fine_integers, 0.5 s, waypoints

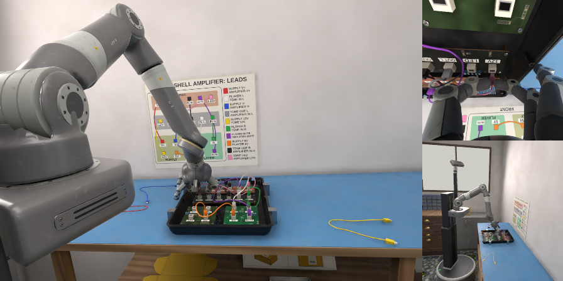R 625 94 49, 46 27 -85, -41 91 7, 4, tips 0 -15 159, 30 94 177, 0 12 160, -30 95 176. Base. Camera -128 -424 437, 85 50 -19, 49 -87 -8
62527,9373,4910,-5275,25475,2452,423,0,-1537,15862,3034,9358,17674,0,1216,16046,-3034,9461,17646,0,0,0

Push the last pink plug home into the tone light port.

61702,8981,4872,-5310,26793,1695,0,0,-904,15514,3034,9417,17667,0,316,15546,-3034,9408,17646,2,4,1
